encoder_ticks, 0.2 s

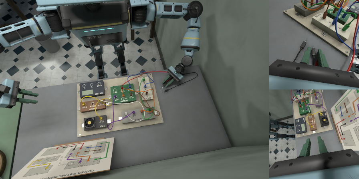R joints 136 62 -92 82 -51 91 -64, 529 -333 295, 0 57 -82, 100 -1 0, 25. L joints 117 89 -122 105 149 -35 87, 433 385 20, 39 -69 -61, -87 -48 -1, 24. Torso joints 396. Base. Camera 838 93 932, -40 7 -91, 16 99 0
3590,2749,1005,2979,1466,3080,1321,25,3375,3062,664,3245,3743,1651,3033,24,396,0,0,2048

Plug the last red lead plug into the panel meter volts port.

3590,2749,1005,2979,1466,3080,1321,25,3367,3056,662,3239,3757,1656,3015,24,396,0,0,2048
